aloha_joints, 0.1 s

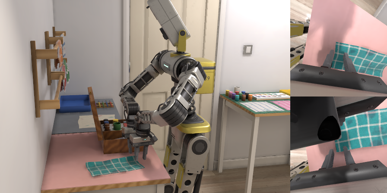R joints 47 7 -87 97 48 -81 -14, 291 87 49, 0 19 -98, 98 20 3, 30. L joints 59 53 -104 126 47 -67 5, 276 168 47, 5 -8 -100, 98 21 4, 31. Torso joints 487. Base. Camera 572 1535 716, -22 -94 -25, -98 22 2
[1.024, 0.929, -1.817, 2.205, 0.825, -1.174, 0.085, 0.28, 0.818, 0.126, -1.525, 1.695, 0.834, -1.413, -0.241, 0.28, 0.487, 0.000, 0.000, 0.000]

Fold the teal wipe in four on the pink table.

[1.005, 0.908, -1.822, 2.172, 0.811, -1.163, 0.087, 0.28, 0.795, 0.142, -1.526, 1.678, 0.824, -1.358, -0.266, 0.28, 0.487, 0.000, 0.000, 0.000]
